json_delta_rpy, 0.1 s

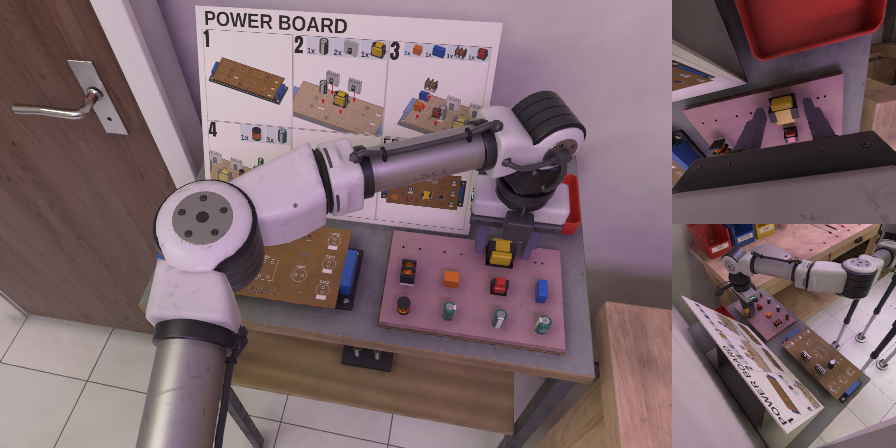R 836 -61 41, 1 0 -100, 31 -95 0, 52. Camera 376 -95 675, 49 33 -80, 49 -87 -6

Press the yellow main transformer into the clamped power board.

{"arm": {"position": {"x": 0.1, "y": 0.0, "z": -1.5}, "grip": 0.24}}
